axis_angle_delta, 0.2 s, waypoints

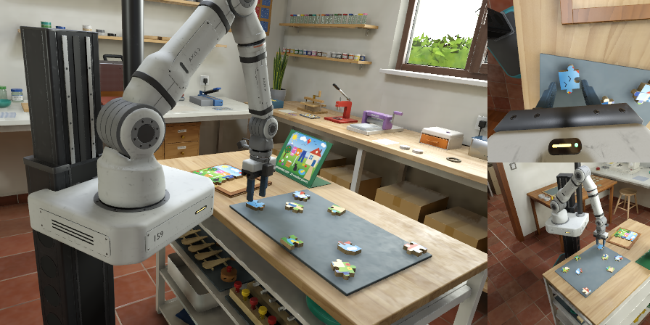R 184 410 51, 0 0 -100, 25 97 0, 49. Base. Camera 617 -569 507, -42 85 -31, 88 47 8

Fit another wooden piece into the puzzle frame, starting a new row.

position: 0.0 0.1 -1.0
base: 0.0 0.0 0.0
